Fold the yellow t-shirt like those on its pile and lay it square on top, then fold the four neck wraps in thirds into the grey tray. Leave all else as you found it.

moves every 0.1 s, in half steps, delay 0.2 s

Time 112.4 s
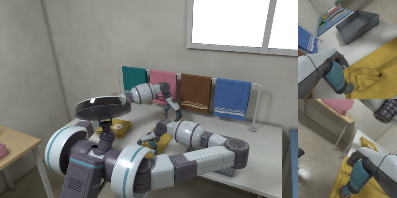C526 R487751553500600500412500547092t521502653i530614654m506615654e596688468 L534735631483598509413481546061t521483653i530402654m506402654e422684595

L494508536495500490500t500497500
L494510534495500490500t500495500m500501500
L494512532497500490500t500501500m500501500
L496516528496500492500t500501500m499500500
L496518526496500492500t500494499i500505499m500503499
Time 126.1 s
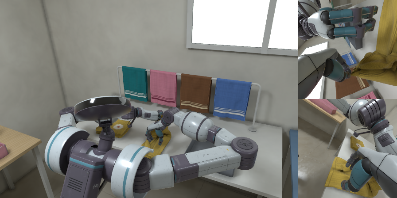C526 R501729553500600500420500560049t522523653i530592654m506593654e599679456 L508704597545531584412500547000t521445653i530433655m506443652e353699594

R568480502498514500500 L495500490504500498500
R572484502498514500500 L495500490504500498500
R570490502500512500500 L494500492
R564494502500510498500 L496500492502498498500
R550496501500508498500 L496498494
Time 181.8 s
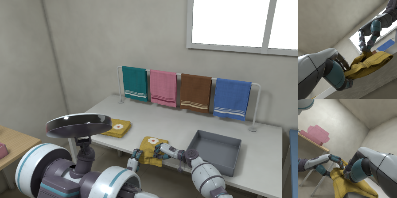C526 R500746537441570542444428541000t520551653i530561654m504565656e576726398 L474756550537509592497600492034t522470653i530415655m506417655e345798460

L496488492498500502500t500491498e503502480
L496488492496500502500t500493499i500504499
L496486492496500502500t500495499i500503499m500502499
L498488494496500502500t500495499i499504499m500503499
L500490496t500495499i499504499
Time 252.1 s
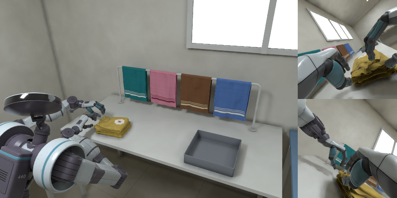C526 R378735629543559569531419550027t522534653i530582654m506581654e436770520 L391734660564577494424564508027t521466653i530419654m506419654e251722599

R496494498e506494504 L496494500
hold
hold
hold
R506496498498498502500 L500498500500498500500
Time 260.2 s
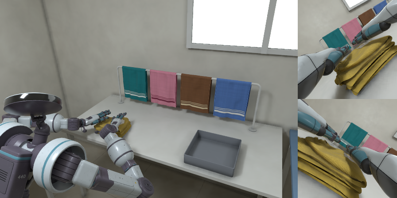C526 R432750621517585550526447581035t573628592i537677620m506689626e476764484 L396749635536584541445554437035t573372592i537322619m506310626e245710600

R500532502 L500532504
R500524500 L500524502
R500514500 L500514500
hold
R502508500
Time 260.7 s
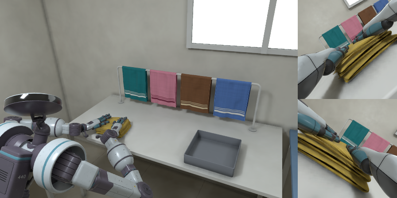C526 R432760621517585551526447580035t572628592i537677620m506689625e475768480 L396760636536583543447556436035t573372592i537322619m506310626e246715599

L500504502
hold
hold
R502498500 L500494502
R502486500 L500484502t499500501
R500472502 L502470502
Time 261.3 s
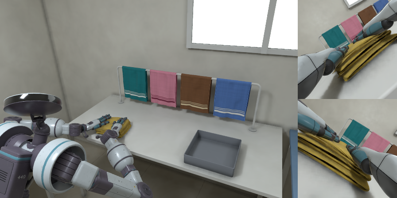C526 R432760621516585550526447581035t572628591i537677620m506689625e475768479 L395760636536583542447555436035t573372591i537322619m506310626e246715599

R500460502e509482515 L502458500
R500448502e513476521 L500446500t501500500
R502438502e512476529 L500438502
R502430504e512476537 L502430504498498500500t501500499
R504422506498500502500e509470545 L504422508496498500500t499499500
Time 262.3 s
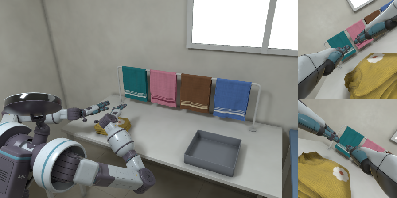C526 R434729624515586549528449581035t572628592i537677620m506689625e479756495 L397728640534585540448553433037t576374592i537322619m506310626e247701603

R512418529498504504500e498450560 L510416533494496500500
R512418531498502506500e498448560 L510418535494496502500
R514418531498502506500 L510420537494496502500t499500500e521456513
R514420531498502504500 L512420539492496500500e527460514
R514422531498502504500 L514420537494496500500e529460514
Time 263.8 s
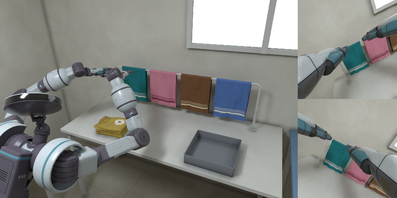C526 R446667652503591540540462583035t572628592i537677620m506689625e473712536 L407667672532591525453538420036t572372592i537322619m506310626e270670613

R521442545 L519444549496498496500
R522450539502502504500 L517452543496498498500
R518460533 L514460537498498498500
R516466529502502502500 L512466531500498498500e528476500
R511476523 L511476525500498498500
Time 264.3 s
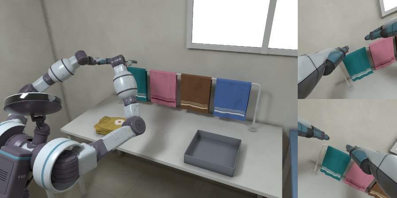C526 R452652664498592539543466584035t572628592i537677620m506689625e468695545 L413652684533592520455534418036t572372592i537322619m506310626e284663615

R507482516500500502500 L507480518500498498500
hold
R502496502
hold
L500500500500500500500
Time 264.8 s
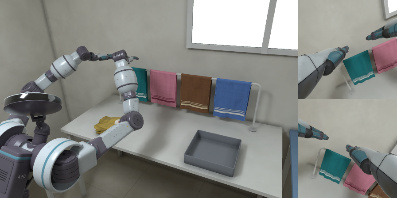C526 R454647668497592538544467584035t572628592i537677620m506689625e465688548 L415647689534592520456534417036t572372592i537322619m506310626e290658616

hold
Rt512491505i499494507m500497504
Rt527462525i496483518m500484515
Rt517426546i494465528m500472521
Rt476398555i494463524m499455521
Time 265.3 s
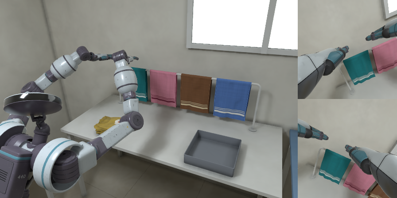C526 R454647668497592539544466583037t579623595i537674624m506687628e465688548 L415647689534592520456534417036t572372592i537322619m506310626e289659616

Rt430397537i497476514m499461513
Rt433431514i499487506m500472507
Rt465470500
Rt487487497m500495501
Rt493494498m500499500 Lt501500500i500501501
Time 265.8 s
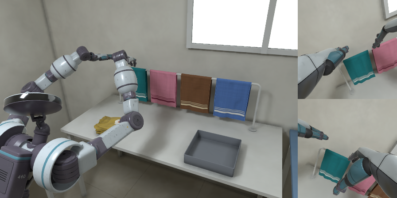C526 R454647668497592539544466583118t531494654i530631653m506633654e465688548 L415647689534592520456534417036t572372592i537322619m506310626e289659616

Lt513509505i499506507m500503503
Lt527538525i497518518m500512512
Lt517574546i494536528m500532522
Lt475602555i494537525m500547523
Lt430603537i496524514m500542514
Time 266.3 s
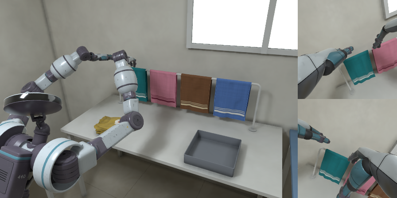C526 R454647668497592539544466583119t522486652i530629654m506630655e465688548 L415647689534592520456534417041t587384599i536330628m506315631e289659616

Lt433569514i498514506m500525506
Lt465530500m500511502
Lt487513496
Lt493505498m500502500 B501500500
B509500500
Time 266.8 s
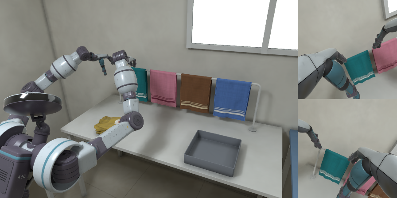C526 R454647668497592539544466583119t522486652i530629654m506630655e465688548 L415647689534592520456534417118t529508654i530372654m506368655e289659616

B523500500
R504506508500500500500 Lt499501500 B539500500
B550500500
B554500499
B552500499
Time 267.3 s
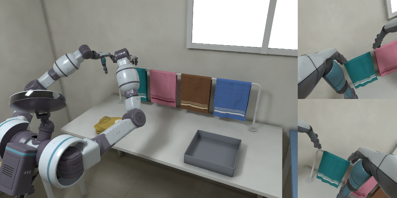C526 R459645677497592540544465583119t522486652i530629654m506630655e469688556 L419645698534592520456535417119t522514652i530374655m506370655e293659623

R498494494 B543500500
B529500500
B512500500
L494492492
hold
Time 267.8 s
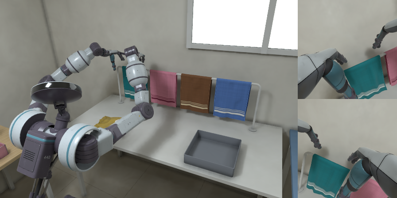C526 R471648700497592539544467583119t522486652i530629654m506630655e481688577 L432648720534592519456534417119t522514652i530374655m506370655e305659645

hold
hold
hold
hold
hold
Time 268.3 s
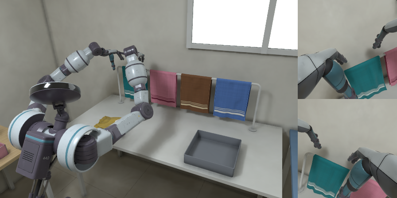C526 R470646697497592539544466583119t522486652i530629654m506630655e481688577 L430646718534592520456534417119t522514652i530374655m506370655e305659645

hold
hold
R498504492500500498500t500502500i500496501m500499500 L500500496500502500500t500494502i501500500m500501500
R499508484t499505501i500492501m500495500 L498500492502506500500t500491502i500503500m500505500
R498510472502500496500t499508501i500490501m500492500e527514480 L495496484502508500500t500489501i500506500m500508500
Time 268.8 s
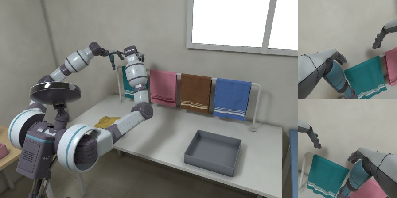C526 R470647698497592539544466583119t522486652i530629654m506630655e481688578 L431646719534592520456534417119t522514652i530374655m506370655e305659646

R494512462502500494500t500509501i500490500m500490500e536514472 L493492476502510500500t500489500i500507499m500510500
R493518449502500492500t500510501i500490500m500489500e542520464 L494490470504514498500t499490500m500510500
R493522444502500492500t500510500i500490500m500489500e540528462 L494492468504516498500t499491500i500506499m500510500
R494530438500500492500t500511500i500490500m500489500e536536462 L490494465504518498500t500490500i500507500m500511500
R494532434501500490500t500511500i500489500m500490500 L492490459504520498500t500490500i500510500m500511500
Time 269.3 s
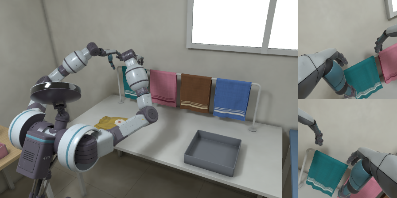C526 R469650688503591541542461582095t521499653i530613655m506617655e488693572 L429645713537591519448537423093t521497654i530384655m506383655e301660645

R496534432501500490500t500511500i500489500m500490500 L490490459504520500500t500491500i500510500m500511500
R498534434501498490500t500510500i500489500m500489500 L491490457506522500500t500491500i500511500m500511500
R500536436501498490500t500510500i500495500m500489500 L490490459506522498500t500492500i500511500m500511500
R500538436503500488500t500508500i500496500m500495500 L490490459504522498500t500493500i500505500m500505500
R502540438503500488500t500502500m500496500 L490490459504522498500t500499500i500505500m500504500
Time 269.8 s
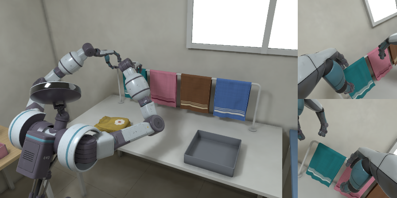C526 R468659670511589544538455581061t521516653i530596655m506600655e498704560 L427642702540590517435541436062t521482654i530400655m506401655e294663645

R504540440501500490500t500502500e531532450 L490490459504520498500t500498500e478504495
R505540442502500494500i500498500e531532446 L490490459504520500500t500497499i500505499m500503499
R509540442504498496500t500507499i500495499m500497499 L490490459504520500500t500499500i500501500m500501500
R511544443504496496500t500501500i500500499m500499500 L490490459504522498500
R513546443504496496500i500502500 L490490459504522498500t500501500
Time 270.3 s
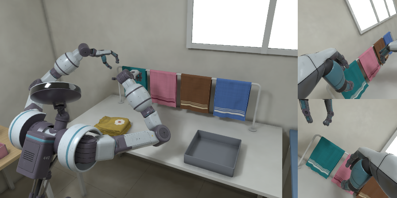C526 R469669654519586548533448579051t521522653i530592655m506594655e506714547 L425639691544589514425545452049t521477653i530408654m506407654e288665644

R513548445504496498500t500498500e516554431 L490492459504520500500
R513548447504496498500e508560432 L490490459504520500500
R517550447506498498500 L492490459504522500500
R519552447506498498500 L492490459504522498500
R519554449504496498500 L492492459504522498500
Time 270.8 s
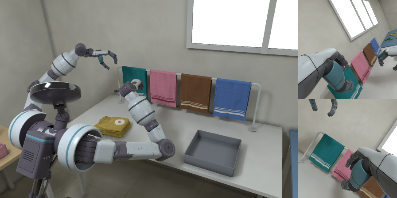C526 R473681639520582553529443577050t521523653i530593655m506593655e511728528 L422637679547588510418548469050t521477653i530407655m506407655e285667643

R519554449504496496500 L490490459504520500500
R519552453506496496500 L490490463504518500500e498502500
R518548459506496498500e508524406 L492490465504518500500e496500500
R516542467504498500500e505514418 L494494472502516500500
R514532475504498498500 L495494478502512500500
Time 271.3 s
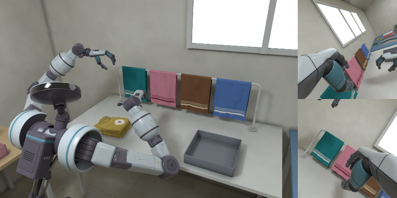C526 R478695625520578559525438574050t521523653i530593655m506593655e514740503 L420634668549587505414550487050t521477653i530407655m506407655e284669643

R511528481 L495498484500510500500
R509520487 L497498488500508500500
R504510494
R502504498500500500500 L500500498
hold
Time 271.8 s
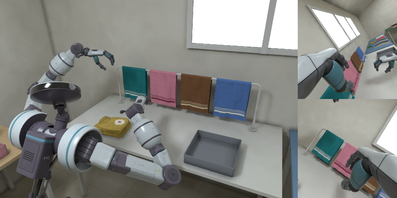C526 R481703620520577561523436573050t521523653i530593655m506593655e515742486 L419633663550587502413550497050t521477653i530407655m506407655e284670643

hold
R498490508t500499500i500502500m500502500 L502498508500498500500t500501500i500499500m500498500
R497480516498500502500t500497500i500503500m500503500 L503500516500494500500t500503500i500497500m500497500
R495472524496500504500m500503500 L505502524498492502500
R492466530496502504500 L506502530498488502500
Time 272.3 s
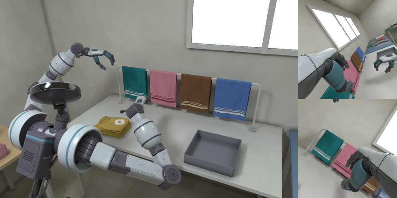C526 R481702621520577561523436573051t521522653i530594655m506594655e515742486 L419633664550587502413550496051t521478653i530406655m506406655e284670643

R494456538496502504500 L510500537498486502500
R491448546494502506500 L509500543498484504500
R493440554494502506500 L511500551498480504500
R490436560492502506500 L513502557498478504500e512476501
R490434564492502508500 L515504559498478506500
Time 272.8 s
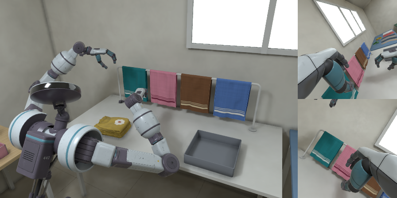C526 R479690630517581557527441576056t521520653i530596655m506596655e515738505 L421633674547588506413547484056t521480653i530404655m506404655e287668643

R490436566492502508500 L515502559498478506500
R494440568494502508500 L515504559498476504500
R496442568494502508500 L514504561498476504500
R496444568494502506500 L517506559498476504500
R496448568494502506500e478440573 L519504557498476504500e528474500
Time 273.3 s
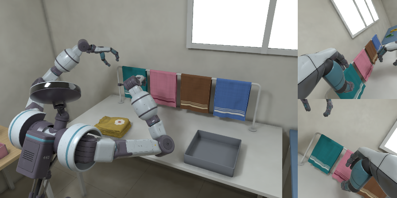C526 R477674648512586550532449580056t521520653i530596655m506596655e511724533 L425634690541591512417542464056t521480653i530404655m506404655e292662644

R496452570494502508500 L519506557498476506500
R500454570494502508500 L517504557500476506500
R500458572494502506500 L519506555500476504500
R502464572494502506500 L519508555498476504500
R502466574494502508500 L519508557494476504500
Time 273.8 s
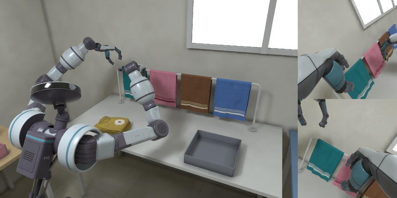C526 R475661667507590542537458583056t521520653i530596655m506596655e503708553 L429636706533593516424537446056t521480653i530404655m506404655e301657645

R503468576496502508500 L518508561492478502500
R505470580496502508500 L522512563490480499500e550478497
R507472585496502508500 L522516563490480499500e556478497
R507474587496502508500 L520516563488478499500
R507476587496504508500 L520520561488478499500
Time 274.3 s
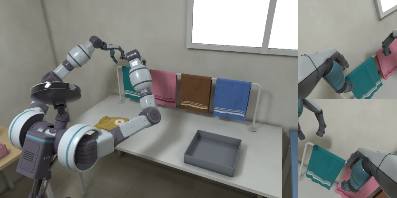C526 R475653685501593536540467585056t521520653i530596655m506596655e492693568 L434638720529595515435531431056t521480653i530404655m506404655e314652645

R509480583496504508500 L521522555488478499500
R511484577498502508500 L519524547490480499500
R516488567498502508500 L514524537492484500500
R517496557498502506500 L510526529494488500500
R513510545498502504500 L509530521496492500500
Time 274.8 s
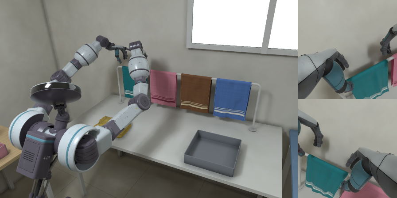C526 R477647707493596529544477587056t521520653i530596655m506596655e477674580 L439643735527596508449521417056t521480653i530404655m506404655e332649643

R512524537 L507530516
R512532529500502500500 L505528512500500502500
R513532521 L504524508
R509526515500502500500 L504518502
R505520510 L500514500
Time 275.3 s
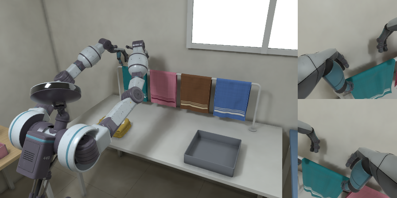C526 R480651719489596525546482587056t521520653i530596655m506596655e466663585 L441652741526596505454517413056t521480653i530404655m506404655e339650643

R502510504500500500500
hold
R500500500
L502500500
Rt500503500i500498500m500498500 Lt500497500i500502500m500502500
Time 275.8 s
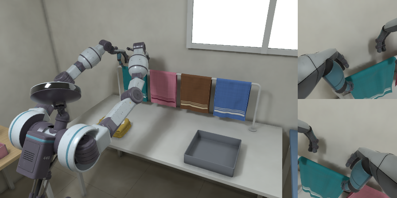C526 R481654720489596525546483587056t521520653i530596655m506596655e465664585 L441654741526596506454518413056t521480653i530404655m506404655e338652643

R500506500t500506500i500495500m500495500 L500506502t500494500i500505500m500505500
R502510500m500495500 L500510502i500505500m500505500
R502516502t500504500i500495500m500495500 L500518502t501500500i500501500m500501500e490502503
R502520502t500505499m500498499 L502520502t500494499i500504499m500502499e492504504
R502524500t500499500i500499500m500499500 L502520500t500499500i500502500m499502500
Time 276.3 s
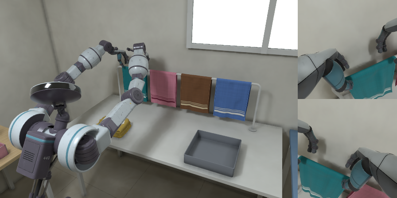C526 R481655721490596525546483587046t521525653i530591655m506591655e466665585 L441655741526596506454518413046t521475653i530408655m506409655e338653643

R502524500t500501500i500498500m500499500 L502524500t500499500i500502500m500501500
R502520502t500507499i500494499m500497500 L500520502t500492499i500506499m500503499
R502522502t500501500i500499500m500499500e510514495 L498520502t500499500i500501500m500501500
R502518500i500502500m500501500 L500516502t500501500i500499500
R502510500t500496501 L502514502t500504501
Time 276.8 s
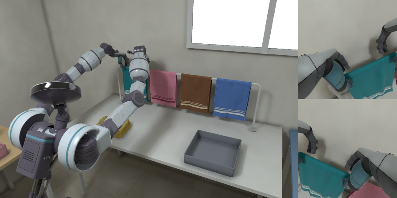C526 R481661721490596525546483587039t521528653i530587654m506589654e467670585 L442661742526596506454518413040t522472653i530412654m506410654e336656644

R500506500
hold
R500500500
hold
Rt500503500i500499500m500499500 Lt500497500i500501500m500502500
Rt500506500i500496500m500495500 Lt500494500i500504500m500505500
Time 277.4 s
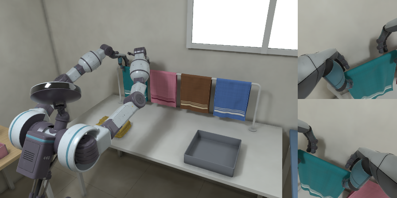C526 R481664721489596525546483587042t521527653i530589654m506590654e469672585 L442663742526596506454518413042t521473653i530411654m506411654e335657645

Lt500494500
Rt500505500i500496500m500495500 Lt500495500i500504500m500505500
Rt500504500i500496500m500495500 Lt500495500i500504500m500505500
Rt500504500i500496500m500495500 Lt500496500i500504500m500505500
Rt500504500i500496500m500495500 Lt500495500i500504500m500505500
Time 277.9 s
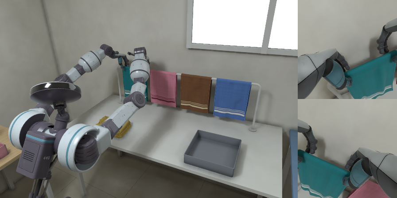C526 R481664721489596525546483587030t522533653i530584654m506584654e469672585 L442663742526596506454518413030t522466653i530416654m506417654e335657645

Rt500504500i500496500m500495500 Lt500495500i500504500m500505500
Rt500504500i500496500m500495500 Lt500495500i500504500m500505500
Rt500504500i500496500m500495500 Lt500495500i500504500m500505500
Rt500505500i500496500m500495500 Lt500494500i500504501m500505500
Rt500506500i500495500m500495500 L500502500t500493499i500505500m500506499
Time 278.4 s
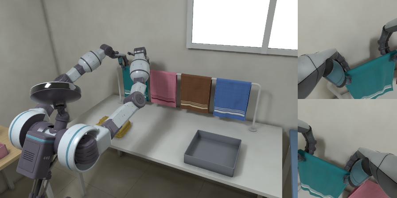C526 R481663721489596525546483587018t522538654i530578654m506576654e469672585 L442663742526596506454518413017t522460654i530422654m506424655e335657645

Rt500502499i500495500m500494499 Lt500498499i500507500m500502499
Ri500495500m500498499 Lt500495499i500504499m500504499
Ri500493500 Lt500492498i500506498m500505498
Ri500497499m500497498
Rt500506499i500495498m500496499
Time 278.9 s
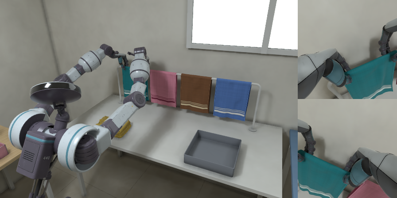C526 R481663721489596525546483587016t522538654i530574656m506575656e469672585 L442663742527596506454518413016t522460654i530423656m506425656e335657645

hold
Rm500496499
Rt500506499
hold
hold
